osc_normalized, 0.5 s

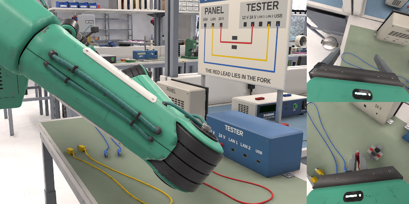R 462 72 75, 32 52 -79, 85 -53 -1, 11. L 444 481 204, 60 8 -79, 12 -99 -1, 110. Base. Camera 108 -863 368, 38 90 -21, 92 -39 0

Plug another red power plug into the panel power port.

[0.136, 0.295, -0.005, 0.007, -0.005, -0.562, 0.99, 0.000, 0.000, 0.000, 0.000, 0.000, 0.000, -1.00, 0.000, 0.000, 0.000]
